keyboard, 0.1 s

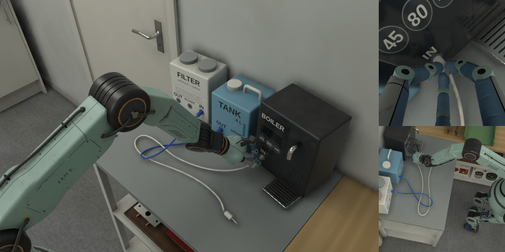R 184 882 778, 75 62 21, -34 64 -68, 7, tips 0 -7 144, 10 8 145, -11 10 147. Camera 943, -3 68 73, 100 4 0

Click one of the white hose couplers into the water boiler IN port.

> a4 s2 x7
